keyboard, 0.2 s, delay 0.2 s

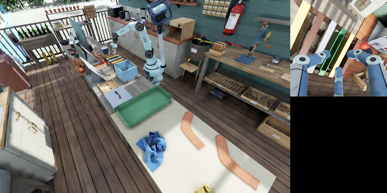R -503 748 1685, -38 92 0, -56 -23 79, 43, tips 0 -30 146, 25 15 146, -26 15 147. Base. Camera 984, -3 70 71, 100 5 0

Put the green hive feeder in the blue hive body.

> a2 f17 w5 l6
